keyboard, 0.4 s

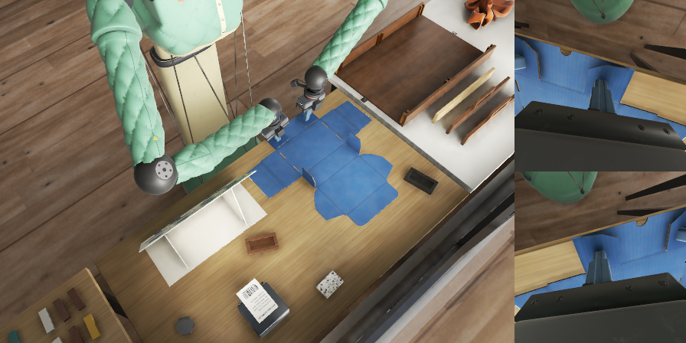R 11 1313 909, 13 98 11, 76 -17 62, 0. L 132 1311 1008, -13 98 -11, 76 17 62, 0. Base. Camera 1333, -5 87 50, 100 5 0

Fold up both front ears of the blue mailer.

R> a14 r32 s13 k2 j3 L> d15 r32 w12 i3 l3
